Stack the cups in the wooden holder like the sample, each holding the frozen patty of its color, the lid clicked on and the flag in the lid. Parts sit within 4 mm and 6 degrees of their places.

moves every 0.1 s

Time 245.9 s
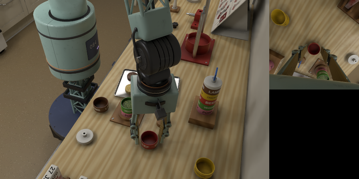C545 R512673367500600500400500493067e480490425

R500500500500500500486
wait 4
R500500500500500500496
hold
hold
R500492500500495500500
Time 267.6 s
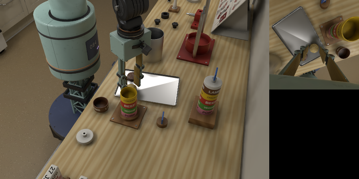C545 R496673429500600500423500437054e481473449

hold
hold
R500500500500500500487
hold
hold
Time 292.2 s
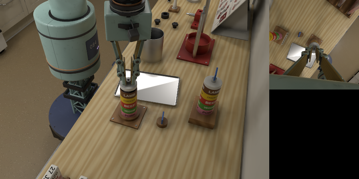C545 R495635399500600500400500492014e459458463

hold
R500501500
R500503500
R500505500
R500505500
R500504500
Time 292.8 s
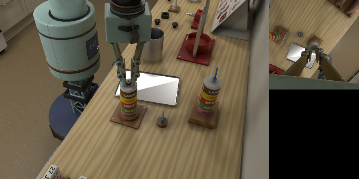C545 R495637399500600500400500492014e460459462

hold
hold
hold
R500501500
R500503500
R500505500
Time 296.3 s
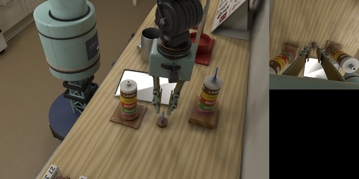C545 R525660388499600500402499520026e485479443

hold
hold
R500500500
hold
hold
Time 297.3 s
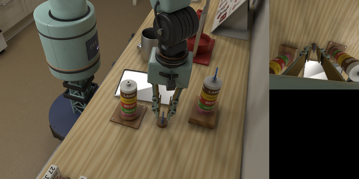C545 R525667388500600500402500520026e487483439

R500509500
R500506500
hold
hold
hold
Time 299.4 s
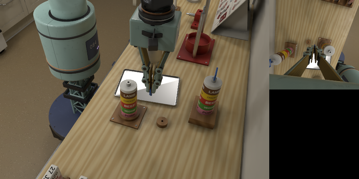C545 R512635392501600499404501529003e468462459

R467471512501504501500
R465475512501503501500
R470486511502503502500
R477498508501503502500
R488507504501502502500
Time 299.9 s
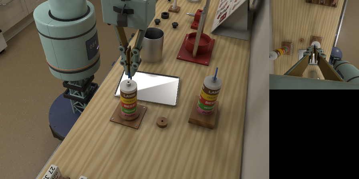C545 R496625398501600499406501535003e455454469

R495508502
R500506500
hold
hold
hold
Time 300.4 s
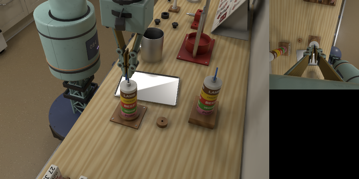C545 R495627399500600500406500535003e456455468

hold
R500501499
R500503499
R500505499
R500506500
R500506500
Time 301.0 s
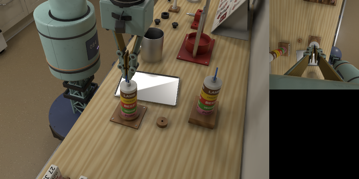C545 R495629398500600500406500535003e457456466

R500505501
R499505501
R499505500
R500505499
hold
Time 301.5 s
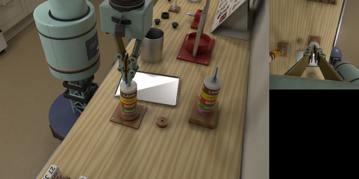C545 R495632398500600500406500535003e458457465

R500500500
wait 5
R500500500500500500514
hold
hold
hold
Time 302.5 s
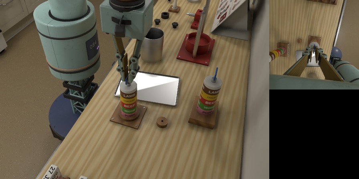C545 R495632398500600500406500535017e458457465

hold
hold
R500499500500500500510
R500492500
R500483500500500500540
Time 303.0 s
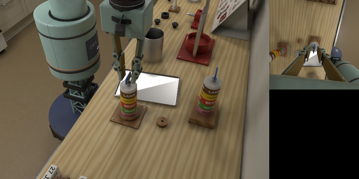C545 R495631398500600500406500535030e457456466

R500471501500500500540
R500462500500500500540
R500457500500500500540
R500457500501500500533
R500466500
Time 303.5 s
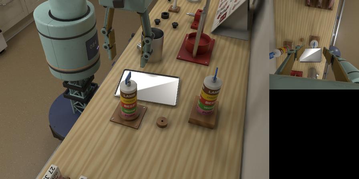C545 R495613399500600499406501535089e450450478

R500477500
R501488499
R500496500
hold
hold
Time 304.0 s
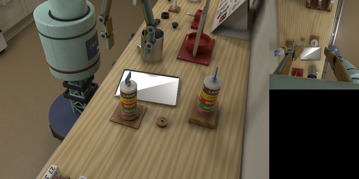C545 R495604398500600500406500535100e448449481

hold
hold
hold
hold
hold
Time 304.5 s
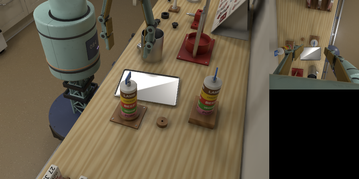C545 R495604398500600500406500535100e449449481

hold
hold
hold
hold
hold
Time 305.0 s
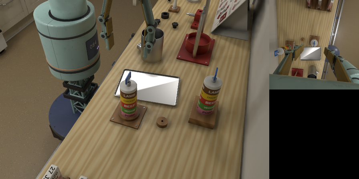C545 R495604398500600500406500535100e449449481

done
